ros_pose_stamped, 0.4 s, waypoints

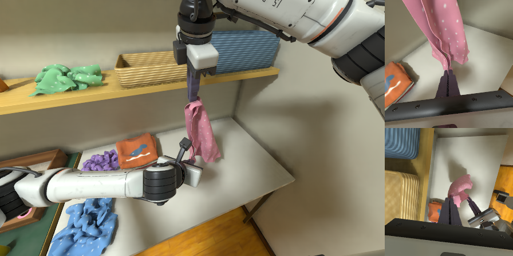R 516 -94 1195, 34 -3 -94, -93 -16 -33, 2. L 449 -73 941, 61 -36 -71, -53 -85 -3, 2. Base. Head -12 40. Camera 153 -17 1377, 75 -16 -64, -21 -98 0
right_pose: {position: {x: 0.5158, y: -0.0935, z: 1.1948}, orientation: {x: -0.748, y: 0.642, z: -0.139, w: 0.101}}
right_gripper: {position: 0.0016}
left_pose: {position: {x: 0.4494, y: -0.0728, z: 0.9413}, orientation: {x: 0.887, y: -0.263, z: 0.368, w: 0.092}}
left_gripper: {position: 0.0022}
base: {forward: 0.0000, left: 0.0000, turn_left: 0.000}
head: {pan: -0.208, tilt: 0.699}

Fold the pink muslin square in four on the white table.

right_pose: {position: {x: 0.5214, y: -0.0886, z: 1.1979}, orientation: {x: -0.746, y: 0.643, z: -0.144, w: 0.097}}
right_gripper: {position: 0.0007}
left_pose: {position: {x: 0.4563, y: -0.0835, z: 0.9350}, orientation: {x: 0.889, y: -0.237, z: 0.377, w: 0.102}}
left_gripper: {position: 0.0172}
base: {forward: 0.0001, left: 0.0000, turn_left: 0.000}
